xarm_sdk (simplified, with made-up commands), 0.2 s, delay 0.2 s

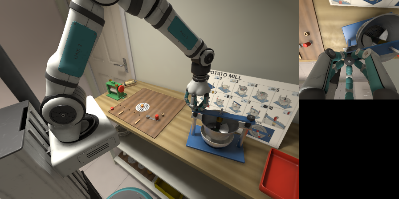R 569 -131 1223, 0 0 -100, -64 -77 0, 28, tips 0 -22 146, 22 -6 146, 13 18 147, -12 18 145, -21 -7 146. Base. Camera 96 -457 1650, 44 70 -56, 81 -58 -10
arm.set_servo_cartesian([569.4, -131.1, 1223.0, 180.0, -0.2, -39.6])
arm.set_gripper_position(150)
arm.move_thumb(0.0, -21.9, 146.3)
arm.move_index(21.6, -6.4, 145.5)
arm.move_middle(13.2, 17.8, 146.7)
arm.move_ring(-12.5, 18.0, 145.5)
arm.move_little(-21.1, -6.8, 145.8)
base.move(0.0, 0.0, 0.0)

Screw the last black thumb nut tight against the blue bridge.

arm.set_servo_cartesian([569.5, -130.8, 1222.6, 179.9, -0.1, 8.2])
arm.set_gripper_position(215)
arm.move_thumb(0.0, -27.5, 146.3)
arm.move_index(26.3, -9.0, 146.7)
arm.move_middle(17.7, 22.4, 146.0)
arm.move_ring(-16.5, 22.0, 146.5)
arm.move_little(-26.4, -8.5, 145.7)
